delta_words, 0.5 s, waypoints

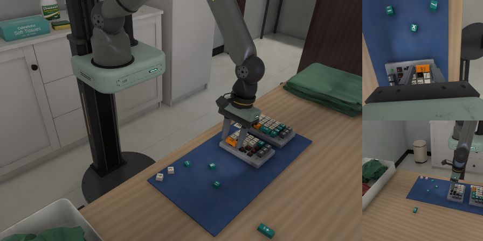R 168 552 696, -10 99 -9, -70 0 72, 45. Base. Camera 596, 1 57 82, 100 -2 0

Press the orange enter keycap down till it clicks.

R up 7 away 1 tipaway 3 tipright 4 close 6 B500500500
